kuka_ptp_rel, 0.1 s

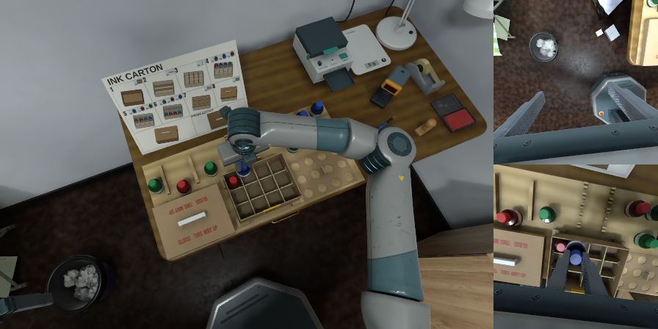R joints 86 41 -77 103 -92 100 66, 608 -221 166, 1 0 -100, -8 -100 0, 24. L joints 106 66 -81 113 106 -108 50, 497 392 300, 0 0 -100, 0 -100 0, 128. Torso joints 604. Base. Camera 358 -89 993, 28 -16 -95, -48 -88 1

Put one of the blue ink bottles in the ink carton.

R: PTP_REL {A1 -0.03, A2 0.14, A3 0.02, A4 0.08, A5 0.01, A6 0.00, A7 -0.07}
R: GRIP(1.2)
